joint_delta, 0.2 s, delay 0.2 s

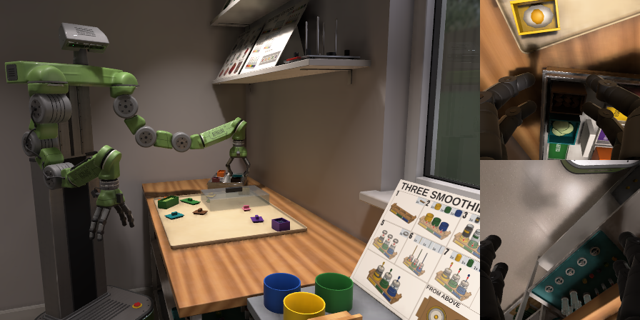R joints 6 -35 68 81 118 150 22, 399 -229 37, 0 0 -100, 0 100 0, 126, tips 18 -74 147, 18 74 147, -18 74 147, -18 -74 147. L joints 42 30 37 43 121 142 106, 476 582 97, -5 5 -100, -90 -43 3, 56, tips 19 36 146, 18 -36 146, -18 -36 146, -18 36 146. Torso joints 634. Base. Camera 1370 -1128 480, -45 88 -16, 89 46 -1

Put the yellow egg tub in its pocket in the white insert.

R499498501502500500500500 L396531467510433509655501t500500500i500500500m500500500r500500500 B500500500
